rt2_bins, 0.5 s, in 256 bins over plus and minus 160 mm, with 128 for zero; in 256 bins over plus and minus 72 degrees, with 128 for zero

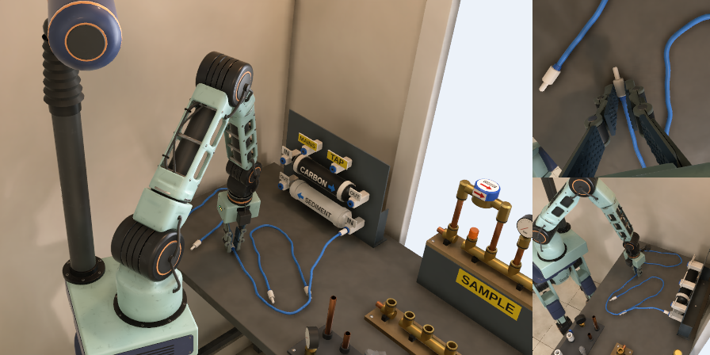R 334 313 23, 0 17 -98, 100 1 0, 13. Base. Camera -206 -1016 1226, 35 75 -56, 92 -39 6

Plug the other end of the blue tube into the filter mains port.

0 127 128 151 128 128 125 255 128 128 128
